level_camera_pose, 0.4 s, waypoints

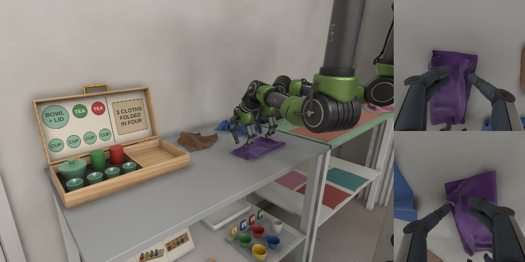R 314 388 1109, 0 100 1, 55 1 -84, 32, tips 0 -25 145, 12 24 146, -12 24 146. L 186 388 980, 0 100 1, -68 0 73, 31, tips 0 25 145, 12 -24 146, -12 -24 147. Base. Camera 1290, 0 32 95, 100 1 0
R578597527500600501555501416032t500500500i500500500m500500500 L546597495500600501432500573031t500500500i500500500m500500500 B500500500

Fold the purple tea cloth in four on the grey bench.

R579593527501600500554500416032 L546593495500600501432500573031
